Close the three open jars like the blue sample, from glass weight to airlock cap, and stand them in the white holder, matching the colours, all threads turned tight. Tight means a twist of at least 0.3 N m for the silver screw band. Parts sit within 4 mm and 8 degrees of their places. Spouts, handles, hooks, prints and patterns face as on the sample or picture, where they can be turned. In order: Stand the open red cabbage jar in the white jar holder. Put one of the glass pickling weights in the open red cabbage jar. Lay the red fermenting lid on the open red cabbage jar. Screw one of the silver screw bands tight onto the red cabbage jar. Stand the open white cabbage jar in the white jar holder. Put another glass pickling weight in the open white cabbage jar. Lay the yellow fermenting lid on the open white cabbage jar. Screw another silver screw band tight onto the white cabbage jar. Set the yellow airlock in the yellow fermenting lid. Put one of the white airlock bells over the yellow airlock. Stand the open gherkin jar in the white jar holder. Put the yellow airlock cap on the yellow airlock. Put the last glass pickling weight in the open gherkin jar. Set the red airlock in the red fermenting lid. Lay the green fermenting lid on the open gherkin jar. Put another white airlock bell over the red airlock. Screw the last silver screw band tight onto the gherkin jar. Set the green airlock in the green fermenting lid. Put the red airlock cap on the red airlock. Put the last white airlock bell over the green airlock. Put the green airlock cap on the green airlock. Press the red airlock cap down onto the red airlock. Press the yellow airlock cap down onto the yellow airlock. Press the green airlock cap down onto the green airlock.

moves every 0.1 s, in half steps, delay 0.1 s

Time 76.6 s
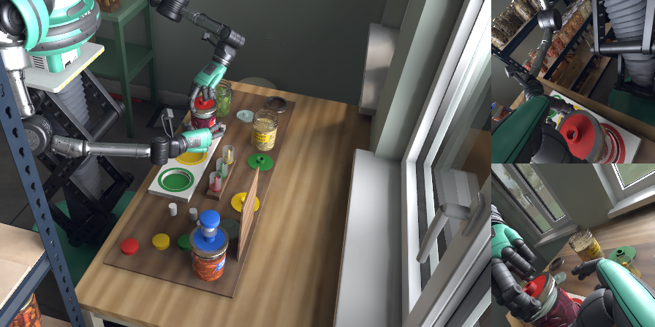C541 R479716540498532595600501502096t515492624i524603625m506602625r490540566l478539560e374688482 L479706559500600500569500573084t517500626i523401626m505401626r490460559l479460553e446659638

Lr500499499l500499499
hold
hold
Rt500505500i499496500m500496500 Lt500478500i499511502m500512500r500499499
Rt500511500i499490500m500491500 L500498500t500493501i500504501m500504500r499500500
Rt500514500i500487500m500487500 Lt500501500i500499500m500499500r500501500
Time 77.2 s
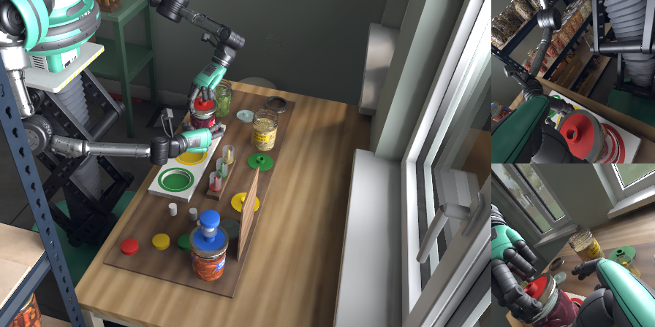C541 R479716540498532595600501502095t515492624i524603625m506602625r490540566l478539560e374688482 L479706558500600500569500573084t518499626i523400626m506401625r490458556l478458551e446659638

R500498500t500513500i500488500m500487500 L500496500t500501500i500499500m500499500
R502488499498502501500t500514500i500487500m500487500 L501488502t500501500i500499500m500498500
R501474493496504500500t500514500i500487500m500488500 L503474501t500502500i500499500m500498500
R505456476489510500500t500512500i500488500m500488500 L504456500500498500500t500503499i500498499m500497500
R509446455482518499500t500505500i500493500 L512444497500492500500t500504499m500497500r500500501l500501501
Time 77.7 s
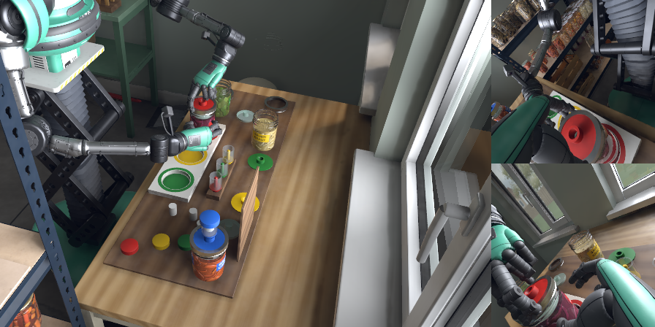C541 R479714539499533594600501501051t515515624i523580625m506581625r490540566l478539560e373687481 L479704559500600501569500573090t518502626i524398625m505398625r490459556l478458551e447659638

R515448428472530501500t500506499m500497499r500500499l501500499 L538450492500474500500t499505499r500502503
R520460409464538502500t500499500i500499500m500499500r499500500l501500500 L568464486500454500500t498505499m501499500r500501505l501503503
R525472400459544506500t500502500i500497500m500497500r500500501 L588480482500436500500t498504499l501502505
R527484399458546509500t500508499i500495499m500495500r500500499l500500499 L599490482500426500500i500495499r500500503l500500504
R529494399458548514500t500500501i500499500m500499500r501500500l499500500 L601498483500422500500t499502500r500500505l500500503
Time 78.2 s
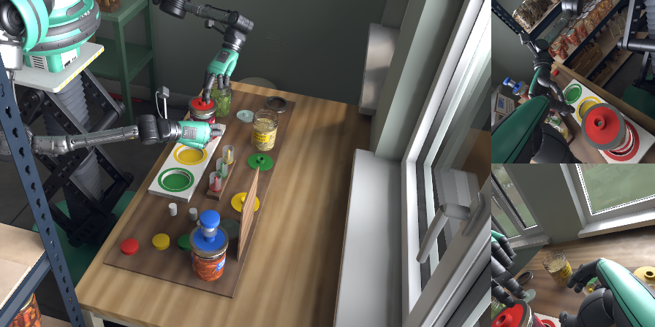C541 R484704520521557580597499475036t515521624i523573625m506573625r490540566l479539560e368681468 L491693556500600501545499589096t516509624i523400626m506395625r490460561l479461555e450655636

R529500399458548518500t500504500i500497500m500498500r500500499l500500499 L601504483499420498500r500499504e511490485
R530506398459550522500t501515496i499492498m500493498r500500498l500500498 L603508482499420498500r500499503l500500502e512490482
R530508398461550525500t500499500i500500501m500500501r500500501l501500501 L602512480499422498500l501500502
R531516400464550528500i500503501 L594520482499430498500
R534518401466550532500i501505501 L580526483498440496500
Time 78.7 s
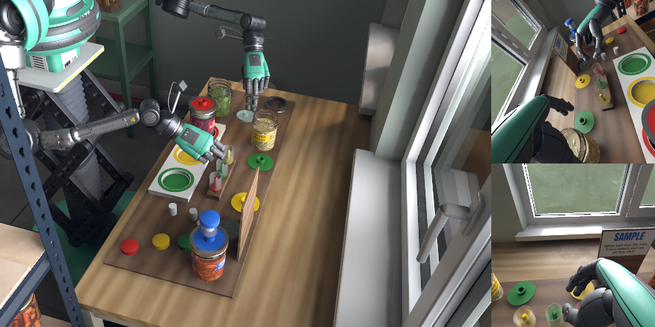C541 R491704496536581545581497441018t516533622i523565624m506567624r490540564l478539558e373684473 L514694552499600501485499599096t515511623i523395625m506395625r490459566l478461558e453653631

R533526403469550535500 L554530490500460496500
R534528405470550537500 L528528495501480497500
R533540408474548537500 L510518498
R531548415479546537500 L502508499
R524560429484538533500
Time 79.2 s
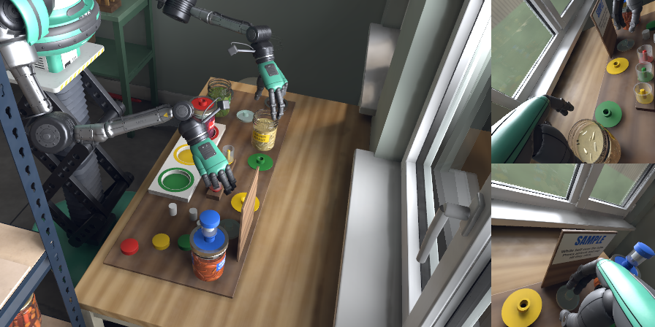C541 R499710469523597506550494414032t515524624i524570625m506570626r490540566l479539560e394679478 L529700549499600500450499587096t515511623i523395625m506395625r490459566l479461559e454653624

R519566448489528526500
R510558472494516518500
R502540490498508510500
R498522501
R497510503
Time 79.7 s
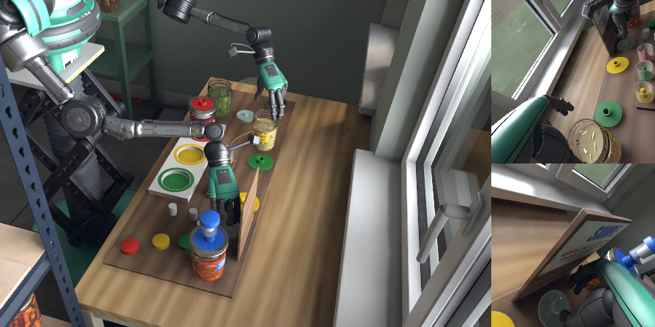C541 R503724453501600493527493404032t515524624i524571625m506571626r490540566l479539560e410670484 L529701549500600501450499587096t515511623i523395625m506395625r490459566l479461559e454654624

hold
hold
L502508499t500498501i500502501m500502500
L504520498
L504536498
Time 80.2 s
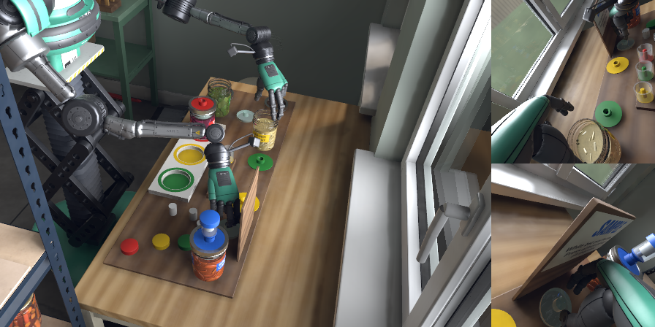C541 R503725453500600493527493404032t515524624i524571625m506571626r490540566l479539560e411670484 L529701549500600501450500587096t515510623i523395625m506395625r490459566l479461559e454654624

L502544499
L500540500
L500528500
L498514501
hold
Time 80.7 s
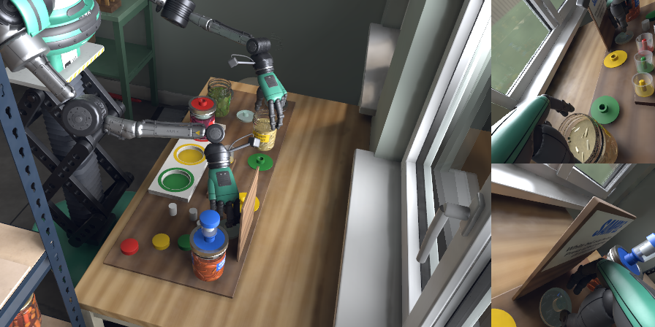C541 R503725453500600493527493404032t515524624i524571625m506571626r490540566l479539560e411670484 L530710549500600501450499587096t515509624i523397625m506397625r490459566l479461559e453656621

hold
hold
Lt500494500i500504500m500505500
Lt500489500i500510500m500511500
Lt500488500i500511500m500512500
Lt500494500i500510500m500510500
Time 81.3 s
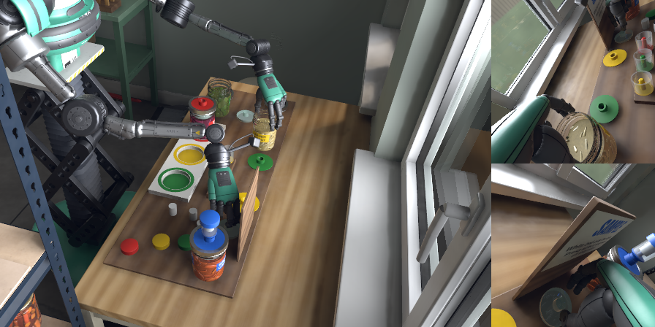C541 R503725453500600493527493404032t515524624i524571625m506571626r490540566l479539560e411670484 L530711549500600501450500587085t515503625i523403626m506402625r490459566l479461559e453656621

Lt500492501i500502501m500503500
Lt500479500i500507501m500508499r500500497l500500498
Lt501467498i499513501m500513499
Lt501467497i499514500m500514498l501500497
L502500499t501467497i499516500m500516498r499500497
Ll501500498
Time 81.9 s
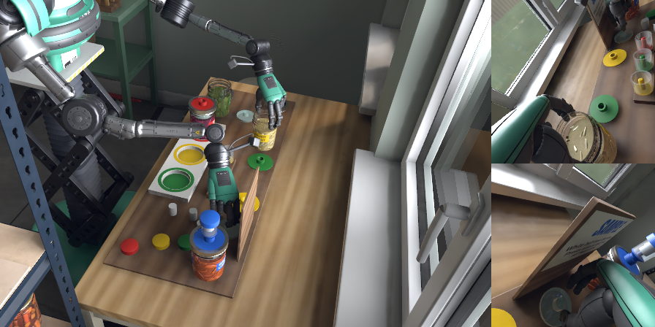C541 R503725453500600493527493404032t515524624i524571625m506571626r490540566l479539560e411670484 L529711549500600501450500587074t516497625i524408626m506408625r491459563l479461557e453657621

L502492499r500500497l500500498
L500480500t501467496r500500497l500500498
L490456498500506500500
L472428490497516499500r500499497l500499498
L448412481499528498500
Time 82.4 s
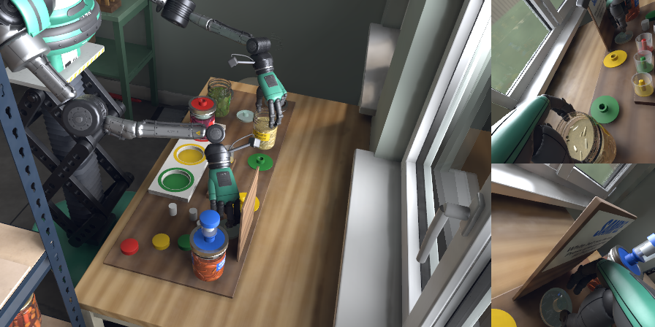C541 R503725453500600493527493404032t515524624i524571625m506571626r490540566l479539560e411670484 L529708549500600501451499587074t516497625i524408626m507408625r490460559l479461554e453656622

L428412474500540500500
L415418469501550502500i498516500r500499499l500499499
L408424467501554502500e507482510
L405430466500556500500e506484504
L401436466498556501500r499499499l500499499e507486497
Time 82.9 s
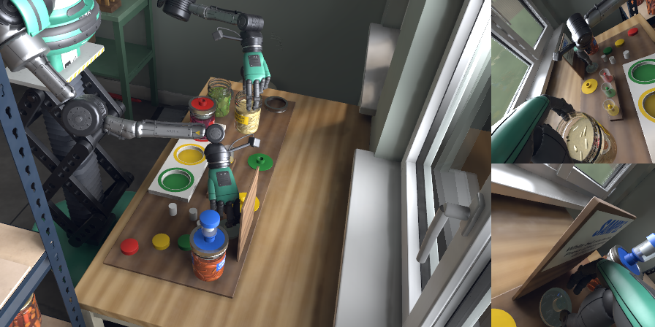C541 R503725453500600493527493404032t515524624i524571625m506571626r490540566l479539560e411670484 L512689543501600501484499599074t516497625i524408626m506408625r490458557l478459552e454653627

L398444465499556503500
L393452463501556502500
L395474462501554502500
L399502462501552502500
L412538468501552502500
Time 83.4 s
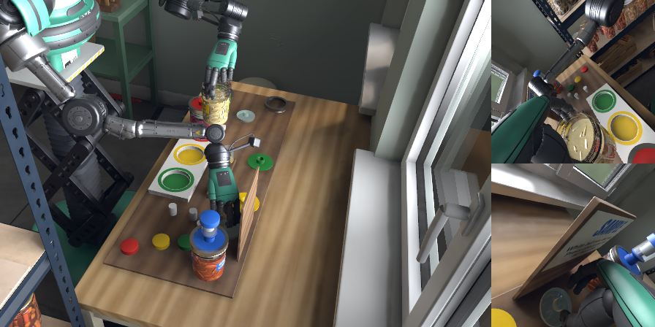C541 R503725453500600493527493404032t515524624i524571625m506571626r490540566l479539560e411670484 L487677534501600500531499595074t516497625i524408626m506408625r490457556l478458551e455651624

L431570475501554502500
L454590485499548503500
L473596492500538500500
L485580495500526500500
L493554499500516500500
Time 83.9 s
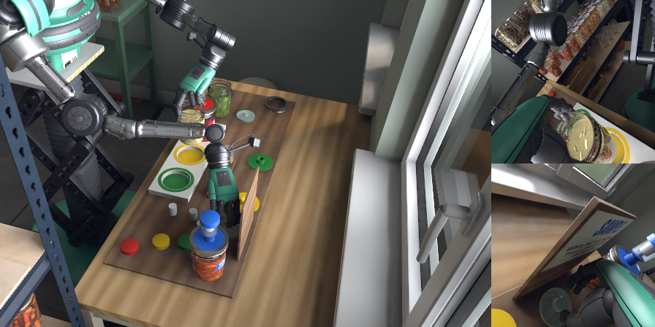C541 R503725453500600493527493404032t515524624i524571625m506571626r490540566l479539560e411670484 L471695529500600501568500574074t516497625i524408626m506408625r490457556l478458551e452658617

L498528501
hold
hold
hold
hold
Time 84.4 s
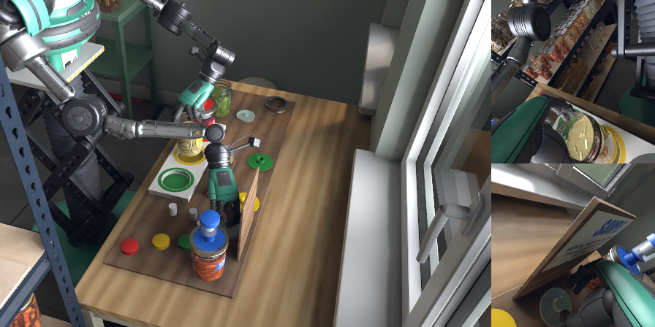C541 R503725453500600493527493404032t515524624i524571625m506571626r490540566l479539560e411670484 L471703529500600501573500569074t516497625i524408626m506408625r490457556l478458551e451660615

hold
hold
L499494498
hold
hold
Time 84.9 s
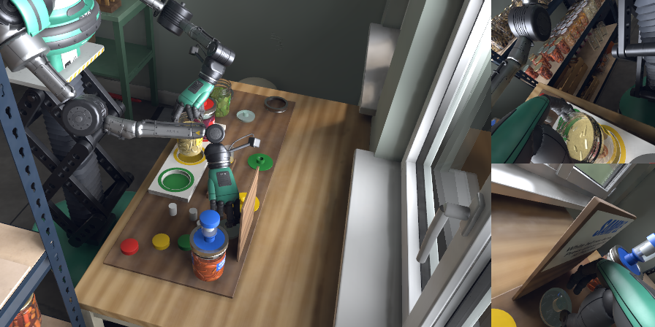C541 R503725453500600493527493404032t515524624i524571625m506571626r490540566l479539560e411670484 L471703529500600501573500569074t516497625i524408626m506408625r490457556l478458551e451660615

hold
R501504502 L499502498
R503512503 L498510496
R503522503 L498520496
R501528502 L500524500
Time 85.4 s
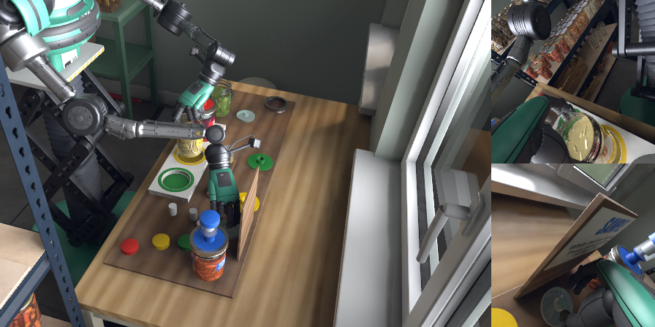C541 R503726453500600493527493404032t515524624i524571625m506571626r490540566l479539560e411670485 L471704528500600501573500569074t516497625i524408626m506408625r490457556l478458551e451660614

R501526502 L500522500
R500518500 L500514500
R500508500 L498506501
hold
hold
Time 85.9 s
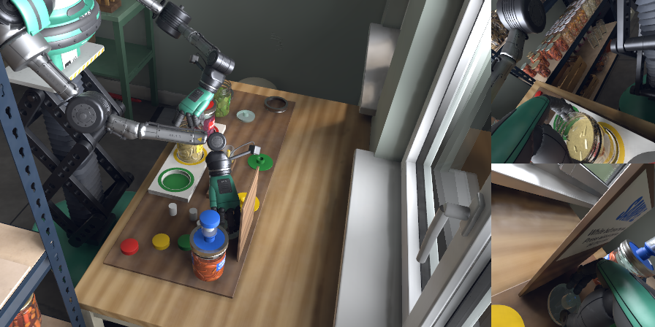C541 R504732454500600493527493404032t515524624i524571625m506571626r490540566l479539560e413669486 L471710528500600500573500569074t515497625i524408626m506408625r490457556l478458551e450662614

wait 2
R497500497t500503500i500497500m500497500 L500502500t501475498i499512500m500512499
R496500495t500508500i500492500m500491500 Lt500492500i500504500m500504500
R496498495t500512500i500488500m500488500 L498500501t500501500i500499500m500499500
Rt500503499i500499499m500498499r500500499l500500499 L498498501i500498500m500498500
Rt501507498i499498499m500497498r500500498l500500498 L498486501t500501500i500498500m500498500
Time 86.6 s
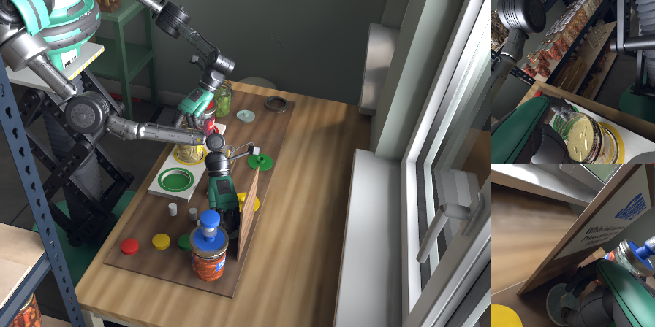C541 R503732453500600493527493404018t515530624i524563626m506563626r490540566l479539560e412670486 L471710528500600500573500569077t515499624i524408626m506407625r490457556l478458551e450662614

R500500500t501514496i499496498m500495497r500500497l500500497 L500472500t501501500i500497500m500497500e509486507
Rt501516495i499492498m500493497r500500497 L501450506t500506500i500494500m500495500r500501501l500501501
R500496500t501514495m500493497r500500497l501500497 L503436518t500512499i500490499m500490500r501503503
R498484501i498492498m500492497r500500497 L510438548t500511498m500490500r500502506l501502505
R497468503r499500497l501501498 L518448579t500506499i500495499l501501503
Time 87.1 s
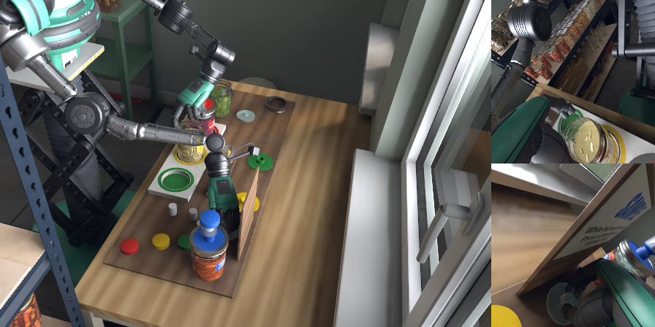C541 R503732453500600493527493404014t516533624i524563625m506563625r491540563l479539557e412670486 L471701529500600500573500569092t515507624i524399625m506400625r490459557l478459552e452659616

R495442513500494500500t501514496r499500497l500500498e480510478 L522462602r500500503l501501506
R489420526500486500500e471514473 L523470610r500500502
R478410546500478500500r500501497l500500498 L524476614t500499500r500500502l500501504
R471412565500474500500 L524478614r500500502
R463426581500470500500 L524480614501498502500r500500502
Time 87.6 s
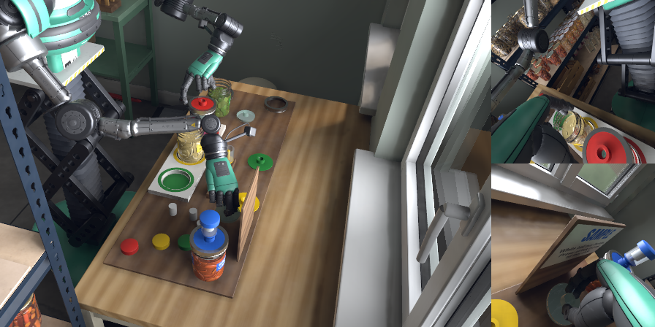C541 R502719456501600493533493406014t515533624i523563625m507562625r490540559l479539554e406673481 L476692550500600500572500569096t515513623i524394624m506394625r490460563l479461558e450655635

R459438592500468500500r500501499l500501499 L524480614r500500502
R455450599501468502500 L525480615
R454458602501468502500 L524480614e475468565
R452466607501468502500r500501499l500501499e475516502 L524480614
R452472607501468502500 L526480613502498499500
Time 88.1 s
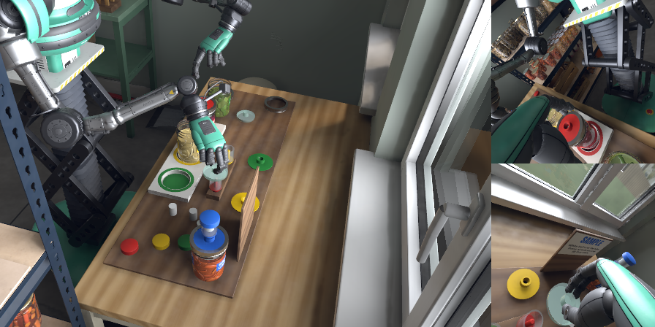C541 R491702481503600493559493419014t515533624i523563625m507562625r490541557l478541552e396679481 L483686582499600500572500570096t515512623i524394624m506394625r490460566l478461560e444649653

R452474607501468502500 L525488611
R452476607500468500500 L523502610
R452478607500468500500 L522530602
R452482607501470502500 L520560587
R456492601501474502500 L515588565
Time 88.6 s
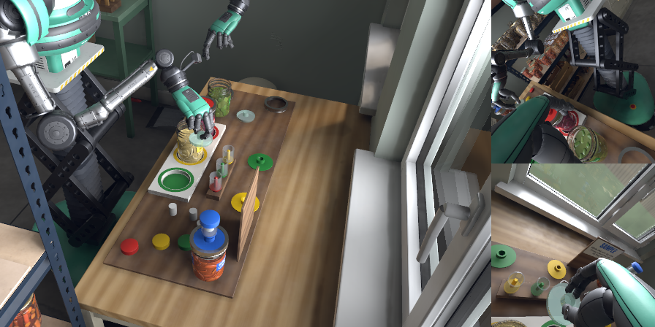C541 R479696508505600494579492439014t515533624i523563625m507562625r490542556l478541551e391683483 L489686610500600500571500570096t515512623i524394624m506394625r490460566l478461560e437643664

R461502588501480502500 L511602547
R471514560501488502500 L507610532500498500500
R484520533e493504505 L504612520
R495514513502498499500 L502608510
Rt500515495i499492498m499494498r499501500 L502596506
